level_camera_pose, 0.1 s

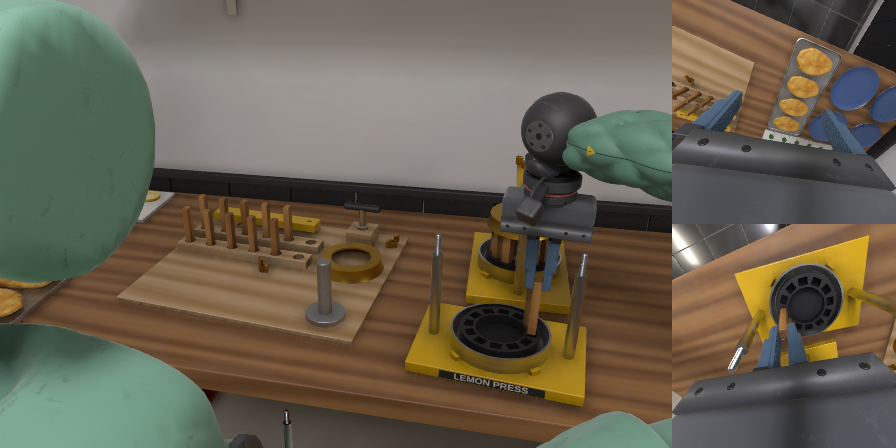R 262 448 750, 0 100 0, -94 0 35, 11. L -491 266 936, 0 100 0, -99 0 15, 110. Camera 582, -1 43 90, 100 2 0
R566612438500600500406500535011 L377566484500600500401500515110

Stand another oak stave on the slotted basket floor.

R566613438500600500406500535000
